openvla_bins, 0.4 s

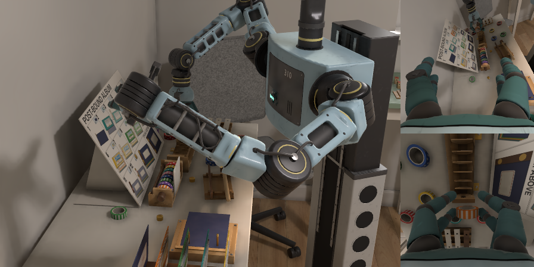R -65 -30 1809, -2 96 28, -99 -5 12, 36, tips 19 -26 131, 19 26 131, -19 28 131, -19 -28 131. L -131 -54 1209, -7 8 99, 91 42 3, 112, tips 19 66 131, 19 -66 131, -19 -66 131, -19 66 131. Base. Camera 814, 0 -91 -42

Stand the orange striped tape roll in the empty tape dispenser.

132 132 113 85 125 133 81 128 128 128 128 128 128 128 127 128 128 129 128 128 128 128 128 128 128 255 128 128 128 128 128 128 128 128 128 128 128 128 128 128 128
